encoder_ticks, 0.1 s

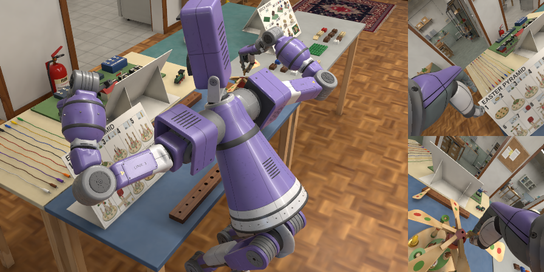R joints 145 115 -89 116 90 -73 -3, 363 -500 273, 9 -6 -99, 99 6 9, 0, tips 15 34 124, 16 53 126, 7 44 63, -10 43 56. L joints 37 91 39 123 94 -97 35, 383 358 389, 0 0 -100, -100 -4 0, 24, tips 15 -19 124, 15 -75 126, 6 -43 74, -10 -40 66. Torso joints 374. Base. Camera -684 946 1167, 54 -61 -58, -74 -67 0
3693,3354,1040,3370,3068,1217,2013,0,15,34,124,16,53,126,7,44,63,-10,43,56,2468,3085,2489,3445,3120,943,2450,24,15,-19,124,15,-75,126,6,-43,74,-10,-40,66,374,0,0,2048

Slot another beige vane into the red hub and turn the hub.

3690,3352,1037,3367,3070,1218,2008,0,17,48,119,19,38,120,7,44,63,-10,43,56,2468,3086,2489,3445,3120,943,2450,24,15,-19,124,14,-75,125,6,-43,74,-10,-40,66,374,0,0,2048
